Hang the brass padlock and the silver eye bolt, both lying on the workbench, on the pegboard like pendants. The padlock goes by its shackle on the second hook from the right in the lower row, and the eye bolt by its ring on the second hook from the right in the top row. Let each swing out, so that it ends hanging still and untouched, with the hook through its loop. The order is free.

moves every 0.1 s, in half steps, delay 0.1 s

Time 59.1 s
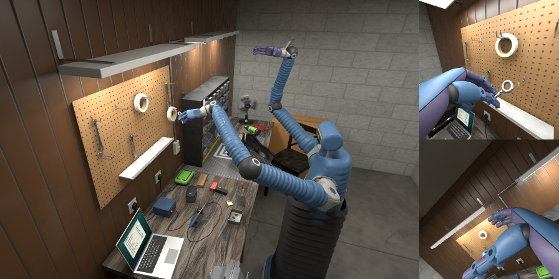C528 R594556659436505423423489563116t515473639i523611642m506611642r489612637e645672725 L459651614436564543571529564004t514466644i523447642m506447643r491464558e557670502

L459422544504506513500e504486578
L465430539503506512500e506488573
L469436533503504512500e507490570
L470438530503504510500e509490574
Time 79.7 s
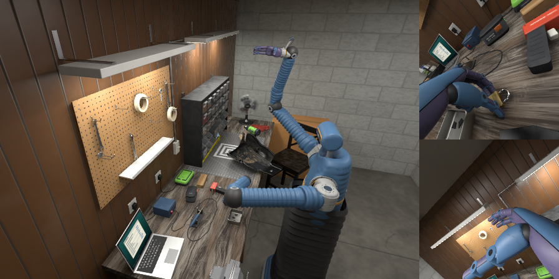C528 R594556659436505423423489563116t515473639i523611642m506611642r489612637e645672724 L547831609497600500597503524039t514490644i524436642m507435642r491465559e540727507

L500488496
L498478496
L495466498500500500500
L493460499
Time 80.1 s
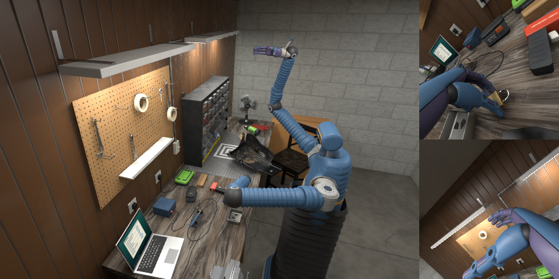C528 R594556659436505423423489563116t515473639i523611642m506611642r489612637e645672724 L546827609497600500597503524039t514489645i523435642m507435642r491465558e541725506

L493464499e502478499
L495474498
hold
L499494498
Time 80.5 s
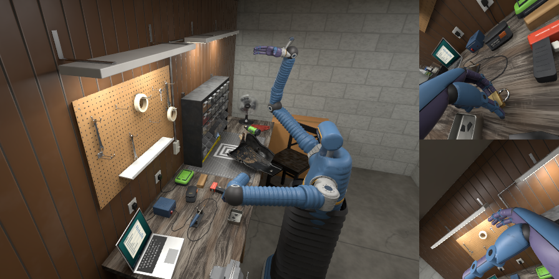C528 R594556659436505423423489563116t515473639i523611642m506611642r489612637e645671725 L545822609497600500597503524039t514489645i523435642m507435642r491465558e541722505

hold
hold
L492484497501498502500
L484468499504496503500t504468500r500499499
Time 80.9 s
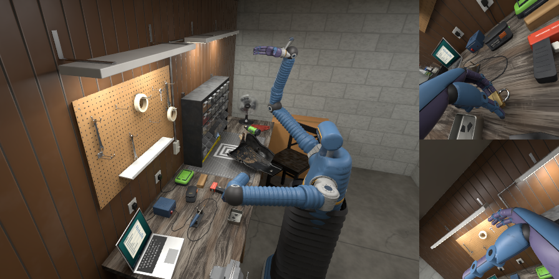C528 R594556659436505423423489563116t515473639i523611642m506611642r489612637e645671725 L544821609497600500597503525039t514489645i523435642m507435642r491465558e541721505

L471450499507494505500
L460436499508494507500e505470478
L449420500511492508500e508462479
L443410501511490510500e508466474
